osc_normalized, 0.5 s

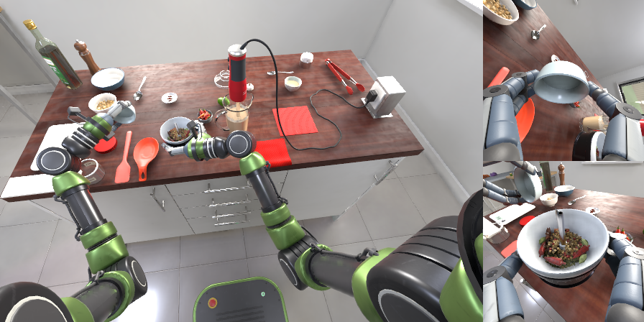R 597 118 143, 74 57 -35, 61 -79 0, 99, tips 0 -58 145, 12 58 147, -12 58 147. L 688 297 185, 89 -27 -37, 8 -71 70, 65, tips 0 39 145, 12 -42 146, -12 -44 147. Base. Head -9 56. Camera 105 -9 696, 55 -8 -83, -15 -99 0

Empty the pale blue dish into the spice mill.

[-0.086, -0.260, 0.055, -0.006, 0.001, -0.143, -0.34, 0.000, 0.000, 0.000, 0.000, 0.000, 0.000, 0.000, 0.000, 0.000, -0.155, -0.227, -0.181, -0.038, 0.570, 0.020, 0.20, 0.000, 0.000, 0.000, 0.000, 0.000, 0.000, 0.000, 0.000, 0.000, 0.000, 0.000, 0.000, 0.000, 0.000]
